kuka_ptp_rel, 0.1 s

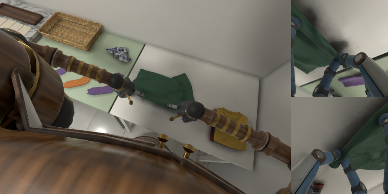R joints 60 53 -131 126 19 -84 84, 448 -115 49, 31 0 -95, 95 0 31, 0, tips 0 -8 179, 116 0 177, 1 11 178, -115 0 177. L joints 69 77 -142 128 22 -60 90, 451 295 48, 31 0 -95, -95 -4 -31, 0, tips 0 9 179, 115 0 177, 0 -10 179, -116 0 177. Torso joints 494. Base. Camera 90 23 915, 38 15 -91, 37 -93 0

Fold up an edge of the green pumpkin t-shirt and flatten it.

R: PTP_REL {A1 0.57, A2 0.02, A3 -0.77, A4 0.14, A5 -0.02, A6 0.58, A7 0.18}
L: PTP_REL {A1 0.49, A2 -0.57, A3 -0.77, A4 0.06, A5 -1.06, A6 -0.18, A7 0.17}
